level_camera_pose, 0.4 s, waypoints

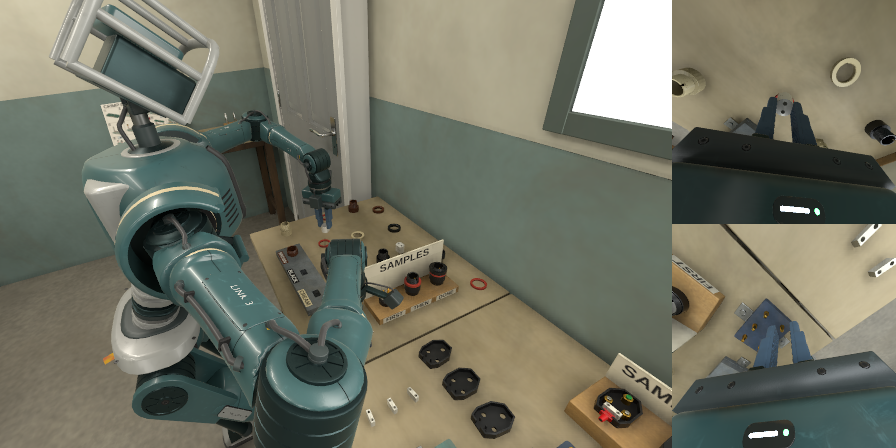R -8 548 441, 0 100 0, -13 0 -99, 18. L -76 533 868, 1 100 1, 88 -1 -47, 21. Base. Camera 598, -4 53 85, 100 8 0
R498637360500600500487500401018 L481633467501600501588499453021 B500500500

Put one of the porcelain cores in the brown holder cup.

L469630456500600501600500496014
